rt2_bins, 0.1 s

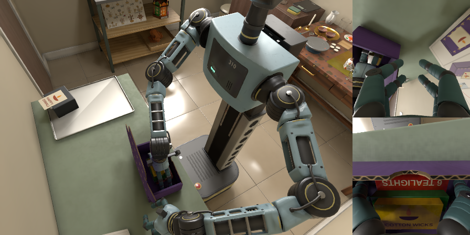R 427 96 803, 0 0 -100, 10 100 0, 112, tips 19 -86 119, 19 85 120, -19 85 120, -19 -85 119. L 538 283 948, 26 -51 -82, 89 46 -1, 30, tips 19 23 131, 19 -23 131, -19 -19 130, -19 23 131. Base. Camera 596 432 1723, -33 -49 -81, -87 48 7

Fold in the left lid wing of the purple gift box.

0 128 128 128 128 128 128 0 128 131 129 128 124 131 128 124 131 128 133 130 123 124 128 129 129 131 172 128 128 128 128 128 128 128 127 128 128 128 128 128 128 128
